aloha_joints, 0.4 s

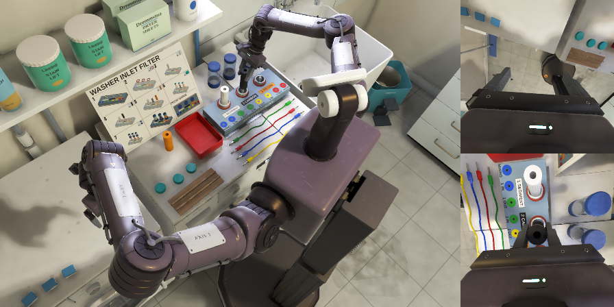R joints 95 60 -114 69 -64 28 24, 541 -407 155, 7 33 -94, 98 -21 0, 34. L joints -22 128 21 109 -72 30 129, 438 367 326, 0 0 -100, 0 -100 0, 110. Torso joints 851. Base. Camera -34 510 1320, 28 -43 -86, -79 -61 5
[-0.390, 2.226, 0.369, 1.909, -1.249, 0.524, 2.247, 1.00, 1.662, 1.049, -1.997, 1.197, -1.115, 0.488, 0.418, 0.31, 0.851, 0.000, 0.000, 0.000]

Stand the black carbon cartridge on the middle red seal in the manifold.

[-0.391, 2.227, 0.370, 1.908, -1.249, 0.524, 2.247, 1.00, 1.631, 1.040, -1.992, 1.188, -1.088, 0.484, 0.425, 0.23, 0.851, 0.000, 0.000, 0.000]
